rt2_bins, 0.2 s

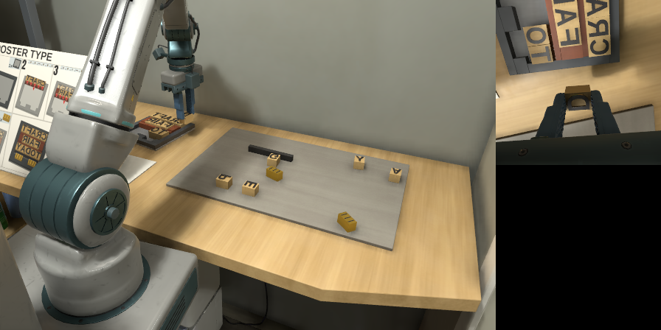R 594 83 84, 0 -1 -100, 95 -30 1, 29. Base. Camera -306 -354 503, 83 24 -51, 28 -96 2

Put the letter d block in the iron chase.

0 123 166 123 129 128 131 196 128 128 128
